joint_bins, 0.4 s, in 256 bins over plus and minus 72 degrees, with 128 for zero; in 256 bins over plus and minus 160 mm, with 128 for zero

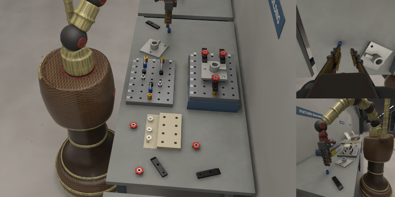R joints -53 46 21 62 0 52 53, 475 583 96, -1 -1 -100, 0 -100 2, 35. Torso joints 269. Base. Camera 494 -1280 1427, -5 67 -74, 100 8 0

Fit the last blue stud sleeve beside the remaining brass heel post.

127 138 125 119 128 131 129 68 128 128 128 128
